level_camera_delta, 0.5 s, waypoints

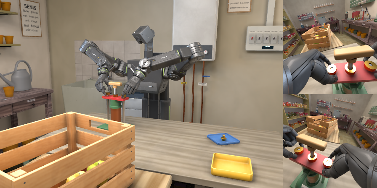R -186 263 1346, 42 87 -26, -51 0 -86, 20, tips 12 17 105, 13 62 105, 5 37 62, -9 34 54, -18 34 49. L -91 263 1289, -48 87 8, 19 1 98, 20, tips 12 -16 105, 12 -62 105, 6 -37 62, -8 -34 55, -18 -33 48. Base. Camera 1302, 0 20 98, 100 -1 0

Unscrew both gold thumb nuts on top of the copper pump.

R501498499499595500499t500500500i500500500m500500500r500499502l501500500 L498499496500593501501t499500500i500500500m500500500r500500500l500500501
